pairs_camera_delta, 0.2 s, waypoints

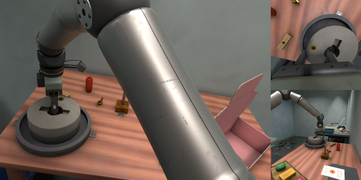R -277 43 712, -18 81 56, 35 59 -73, 61. Camera 1363, 18 -81 -56

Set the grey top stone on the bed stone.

position x=+6 y=-29 z=-20 rotation rx=+0.0 ry=+0.0 rz=-0.1 grip=+1
